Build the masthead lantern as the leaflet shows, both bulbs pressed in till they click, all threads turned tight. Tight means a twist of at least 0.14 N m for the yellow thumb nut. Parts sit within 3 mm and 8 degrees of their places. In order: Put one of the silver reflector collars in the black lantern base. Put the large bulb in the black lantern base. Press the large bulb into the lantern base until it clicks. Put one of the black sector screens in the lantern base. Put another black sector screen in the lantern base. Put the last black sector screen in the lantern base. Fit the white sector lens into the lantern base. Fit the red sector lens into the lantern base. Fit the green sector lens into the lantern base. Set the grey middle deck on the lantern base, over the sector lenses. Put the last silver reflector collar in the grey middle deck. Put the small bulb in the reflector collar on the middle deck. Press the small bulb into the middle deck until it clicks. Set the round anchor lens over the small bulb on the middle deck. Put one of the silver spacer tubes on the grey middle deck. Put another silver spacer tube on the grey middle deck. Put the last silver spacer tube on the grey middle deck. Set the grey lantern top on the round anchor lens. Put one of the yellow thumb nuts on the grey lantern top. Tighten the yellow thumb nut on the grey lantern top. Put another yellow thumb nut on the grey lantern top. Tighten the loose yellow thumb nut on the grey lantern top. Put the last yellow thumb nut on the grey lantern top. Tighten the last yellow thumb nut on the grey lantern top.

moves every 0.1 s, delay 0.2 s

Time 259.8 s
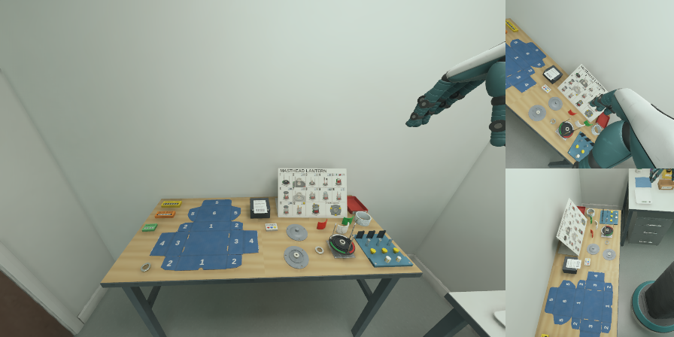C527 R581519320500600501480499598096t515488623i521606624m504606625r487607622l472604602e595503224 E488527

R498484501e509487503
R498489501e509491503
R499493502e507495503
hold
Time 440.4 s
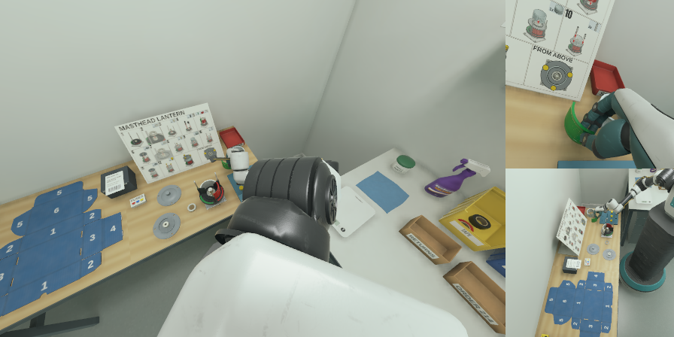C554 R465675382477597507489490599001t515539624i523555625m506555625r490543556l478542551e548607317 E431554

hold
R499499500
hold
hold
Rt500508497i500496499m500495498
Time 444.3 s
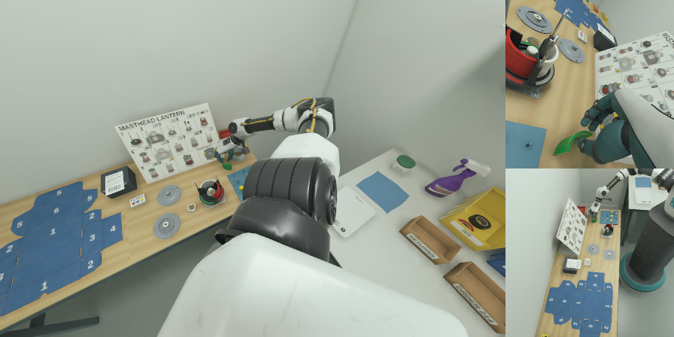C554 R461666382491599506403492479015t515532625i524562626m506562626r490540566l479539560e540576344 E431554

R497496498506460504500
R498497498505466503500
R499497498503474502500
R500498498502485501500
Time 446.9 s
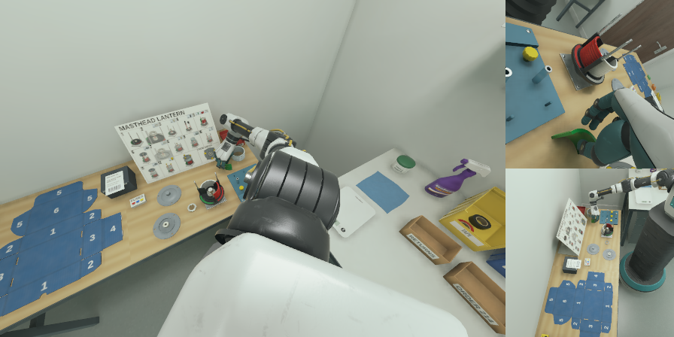C554 R459676382478598505448493415021t515529625i524565626m506565626r490540566l479539560e516600338 E431554

Rt500506500i500494500m500494500
Rt500506500i500494500m500494500
Rt500505500i500494500m500494500
Rt500505499i500493499m500494499
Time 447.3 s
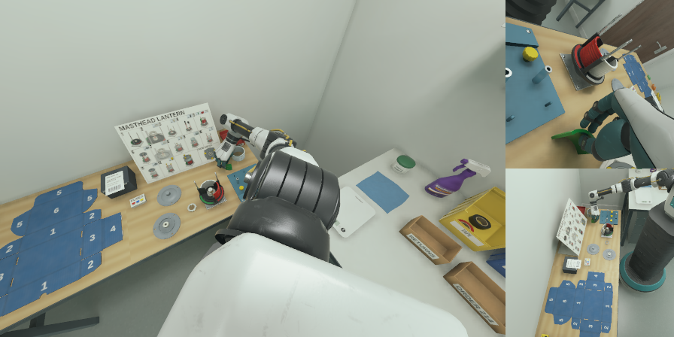C554 R459676382478597505448493415008t515536625i524558626m506558626r490540566l479539560e516600338 E431554

R500497499i500498499m500498499
R500494499t501508497i499497498m500497498r500500499l500500499
R500491499t502514495i498495498m500495497r500500497l501500497
R500489498t502515494i498493497m499493496
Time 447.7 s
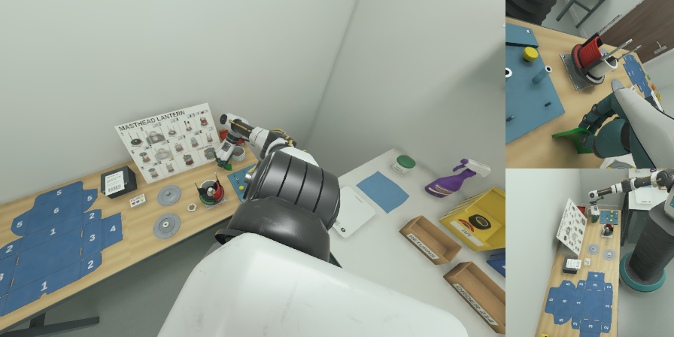C554 R459676382478598505448493415001t515538625i524554626m506554626r490540566l479539560e516600338 E431554

R500490498t502514495r500500497l501501497
Rr500500497l501501497
hold
Rm500494497r500500497l500500498
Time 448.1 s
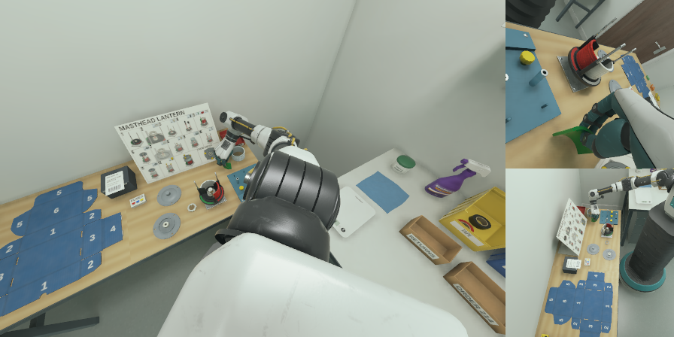C554 R459673382478597506448493415000t515540624i523554625m506554625r490540562l479539556e518598339 E431554

hold
R500495498r500501497l500500498
R497485498
R492473498
R475464495t501513495r499501499l500501499
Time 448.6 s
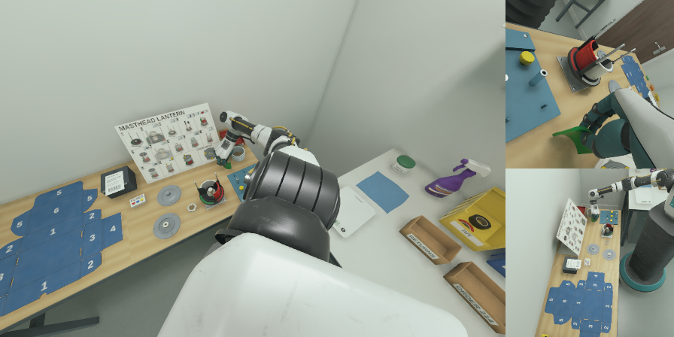C554 R459672382478597505448493415000t515540624i523554625m506554625r490540558l479540553e519598339 E431554

R458462492500499500500
R443469489
R435479489r500501499l500501499
R430488489500499500500
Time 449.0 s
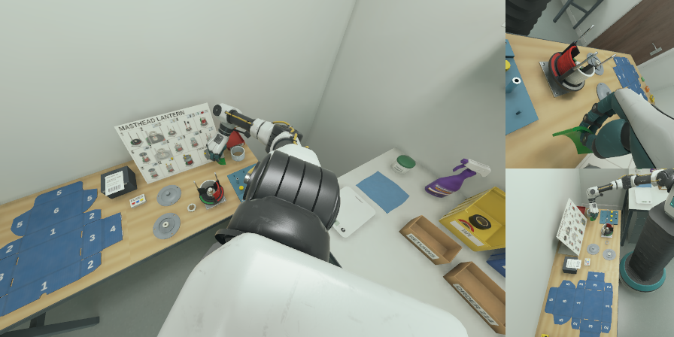C554 R450661381478598506448493415000t515540624i523554625m506554625r490542557l479541552e518595341 E431554

R429493488
R431496483500499500500
R436496477500499500500
R450496467501498500500
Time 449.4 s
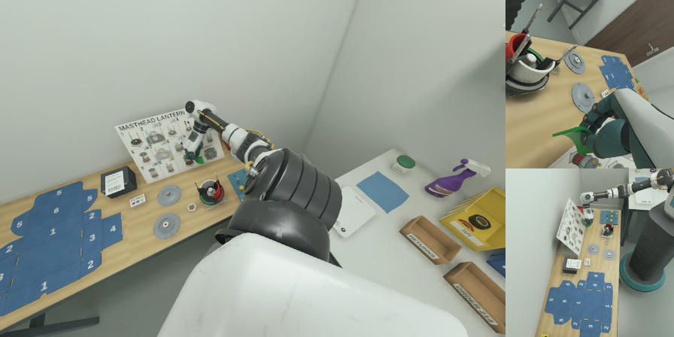C554 R424655377478598505449493414000t515540624i523554625m506554625r490542556l478542551e493601336 E431554

R467497460501498500500
R492498457
R510497457
R523498458500499500500
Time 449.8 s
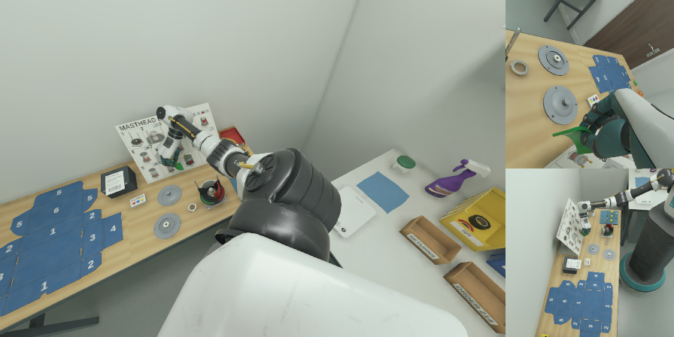C554 R404655366479598504451493413000t515540624i523554625m506554625r490542556l478542551e477602329 E431554

R532498456
R539498454499499500500
R545498450499498500500
R548498449
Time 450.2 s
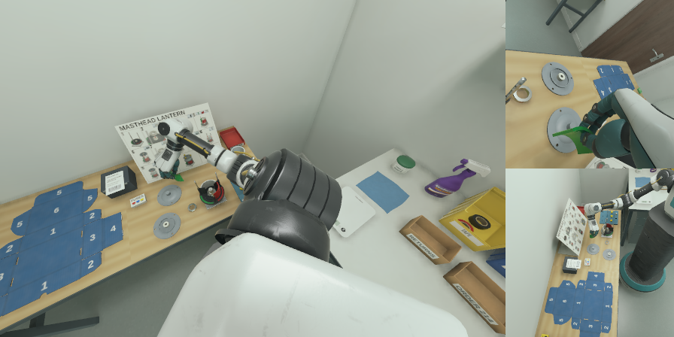C554 R410654349479598505452494413000t515540624i523554625m506554625r490542556l478542551e493613324 E431554

R548499453
R545501459499499500500
R537507477
R527514497
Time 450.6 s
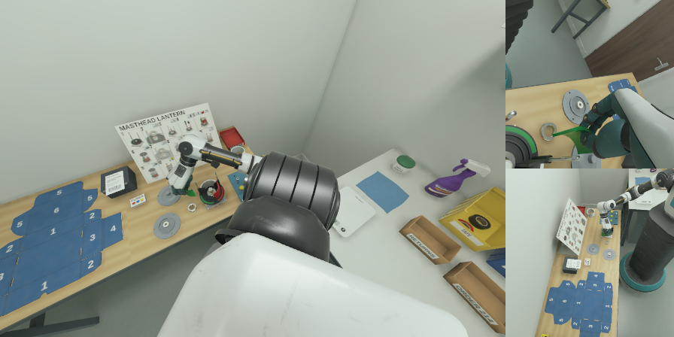C554 R428654330479598504453494412000t515540624i523554625m506554625r490542556l478542551e521614324 E431554

R518518513
R513519520
R507512515
R503505506
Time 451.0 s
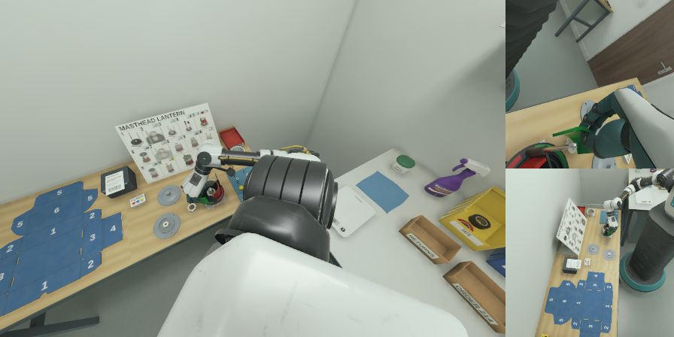C554 R440659327479598503454493412000t515540624i523554625m506554625r490542556l478542551e535605328 E431554

hold
hold
hold
hold
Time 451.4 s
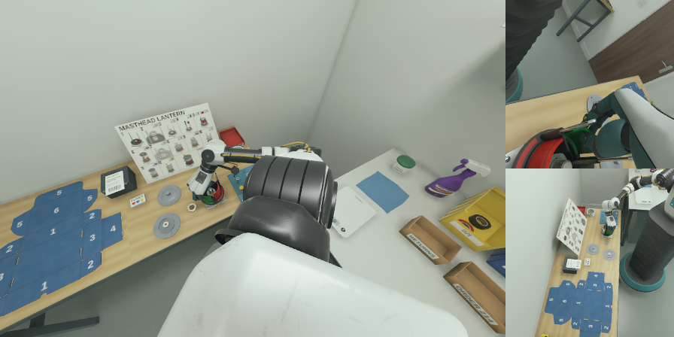C554 R443663330479598503454493412000t515540624i523554625m506554625r490542556l478542551e536604329 E431554

R499499500
R498500500
R498500500
hold
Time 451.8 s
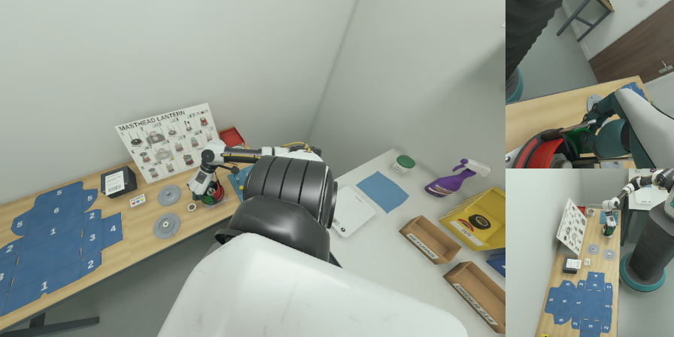C554 R443663330479598503454493412000t515540624i523554625m506554625r490542556l478542551e536604329 E431554

hold
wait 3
R500498500500501501500
R501498502
R502499504
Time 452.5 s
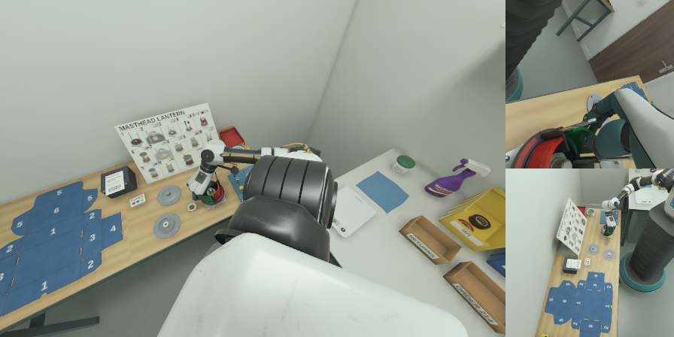C554 R442663331479598503454493412000t515540624i523554625m506554625r490542556l478542551e535604329 E431554

R502500504
R502500503
R501502502
R500504500
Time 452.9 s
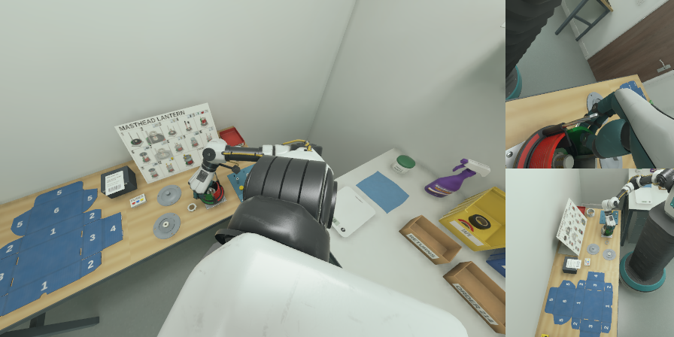C554 R443663332478597503453492412000t515540624i523554625m506554625r490542556l478542551e536602330 E431554

R499505499
R499505499
hold
hold
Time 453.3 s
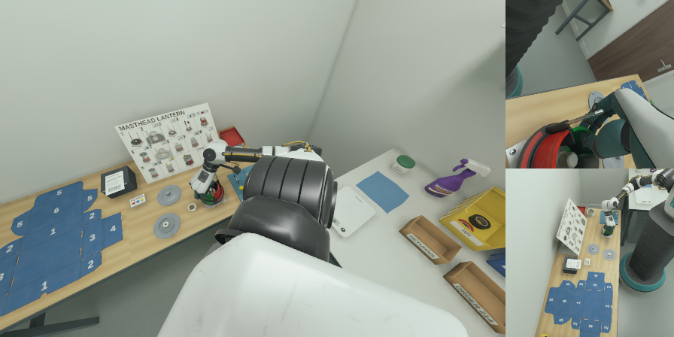C554 R443665333478597503453492412000t515540624i523554625m506554625r490542556l478542551e536603329 E431554

hold
Rt501510496i499495498m500495498
Rt500503499i500498499m500498499
Rt500499500i500501500m500501500
Rt500497500i500503500m500503500
Rt500495500i500505500m500505500
Rt500493500i500506500m500507500r500500503l500499504
Rt500495500m500505500r500499504l500499503
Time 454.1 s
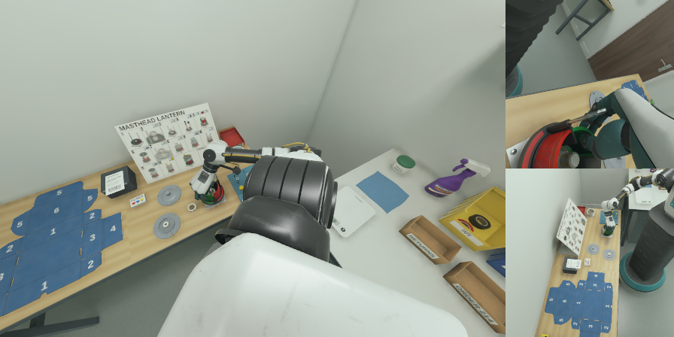C554 R443666333478597503453492412003t515538624i524555625m506555625r490542556l478542551e536604329 E431554

Rr500500505l501498505
Ri500501500r500500504l500500503
Rr500500504l500501503
R499497499r500500502l500500502
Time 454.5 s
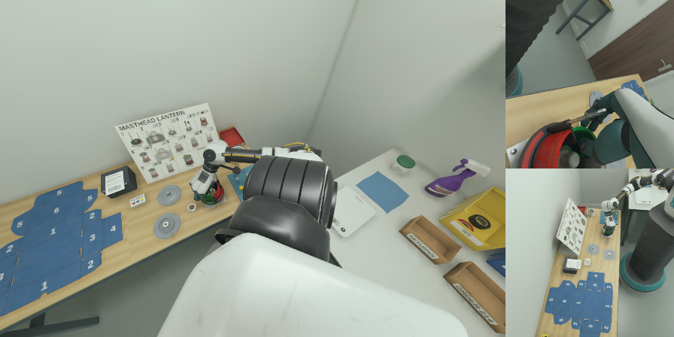C554 R443666333478597503453492412015t514532624i524561625m506562625r490542560l478540554e536604329 E431554

R498486499r500500502
R496475498
R489469494500500499500r500499501l501500501
R481472489499499499500r500499501
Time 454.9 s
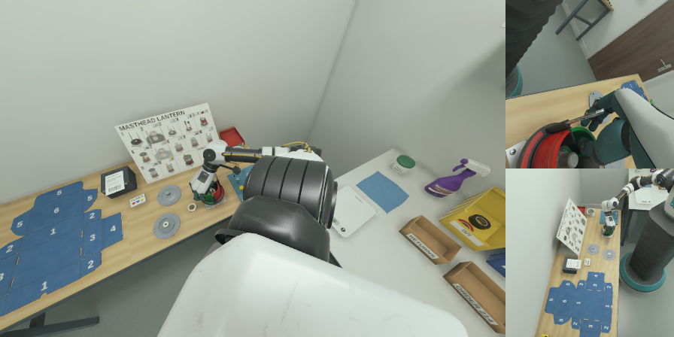C554 R443664333478597503453492412015t515532624i524561625m506562625r490542564l478540558e536603330 E431554

R471487484499499498500l500500501
R466504481499499498500r500499501l500499501
R472517484499499498500
R483523490
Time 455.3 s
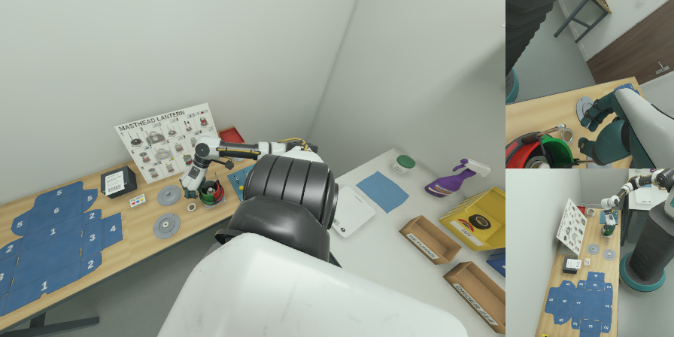C554 R437655329479598502454492412015t515532624i524561625m506562625r490541565l479540559e531605330 E431554

R493517496
R498507498
hold
hold
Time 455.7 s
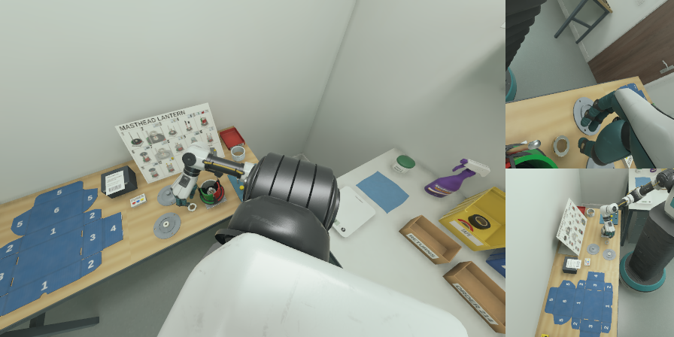C554 R429662325481598501455492411015t515532624i524561625m506562625r490540566l478539560e520619318 E431554

hold
hold
hold
hold
hold
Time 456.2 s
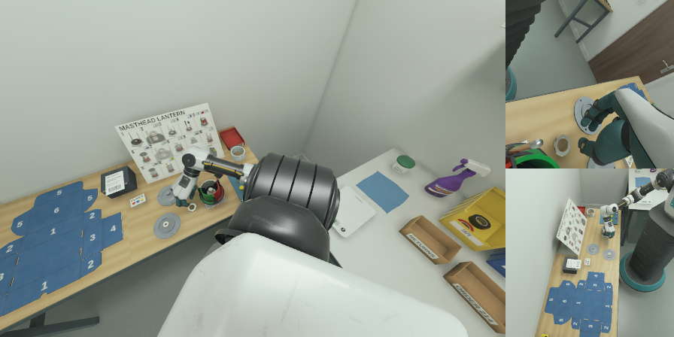C554 R429663325481598501455492411015t515532624i524561625m506562625r490540566l478539560e519619317 E431554

B501503496
R500499498 B504514485
B508529468
R498498494501500499500 B512541455
R497497494 B515546450
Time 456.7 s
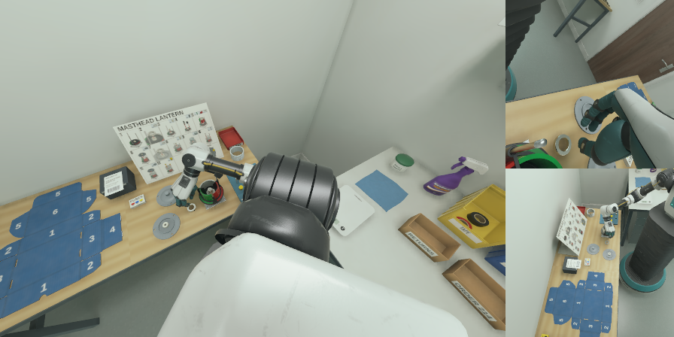C554 R428663324481598501455492411015t515532624i524561625m506562625r490540566l478539560e518619315 E431554

R497498497 B514543455
B509532467
B504516483
hold
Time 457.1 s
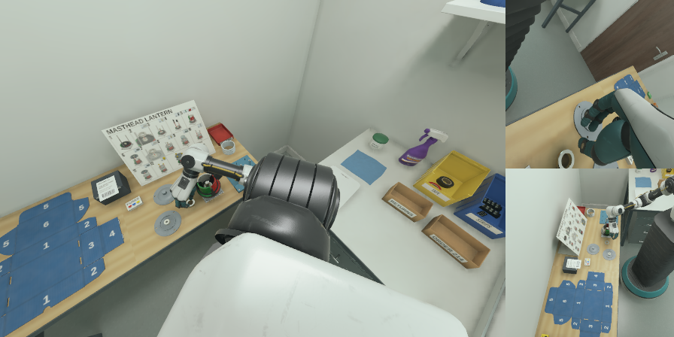C554 R429662325481598502455494411015t515532624i524561625m506562625r490540566l478539560e519620318 E431554

hold
hold
hold
hold
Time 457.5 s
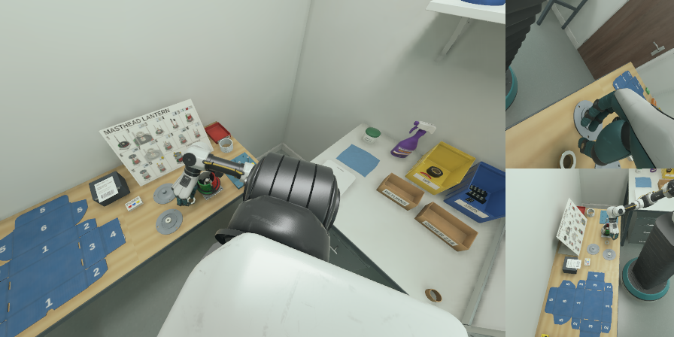C554 R430663326481598502455493411015t515532624i524561625m506562625r490540566l478539560e520619318 E431554

hold
hold
hold
hold
